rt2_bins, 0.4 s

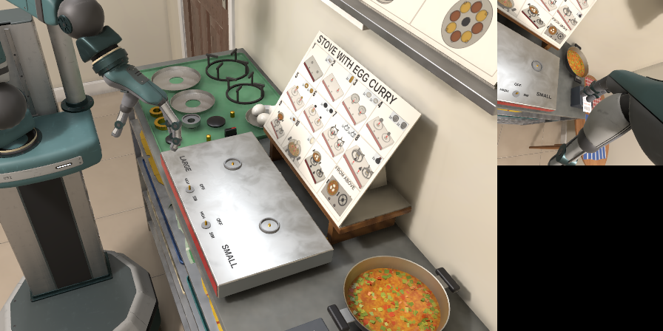R 448 280 339, 18 -18 -97, 57 82 -4, 96, tips 15 -12 123, 21 106 124, 4 106 125. Base. Camera 1223 179 887, -72 29 -63, 37 93 0

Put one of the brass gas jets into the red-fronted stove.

0 128 128 128 128 128 128 63 128 128 128 123 128 128 130 78 93 128 128 128
